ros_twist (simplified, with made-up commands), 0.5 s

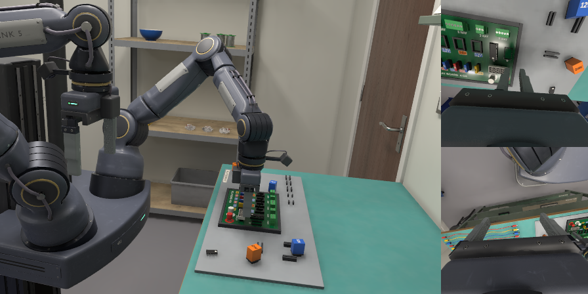R 219 -261 282, 0 0 -100, 0 100 0, 110. L 464 67 66, 0 0 -100, 16 -99 0, 21. Base. Camera 571 -862 526, -19 93 -30, 97 22 7

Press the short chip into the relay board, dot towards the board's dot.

right_twist: {linear: {x: 0.000, y: -0.001, z: 0.000}, angular: {x: 0.00, y: 0.00, z: 0.00}}
right_gripper: {position: 0.110}
left_twist: {linear: {x: -0.079, y: -0.193, z: -0.008}, angular: {x: 0.00, y: 0.00, z: 0.22}}
left_gripper: {position: 0.021}
cmd_vel: {linear: {x: 0.000, y: 0.000}, angular: {z: 0.000}}
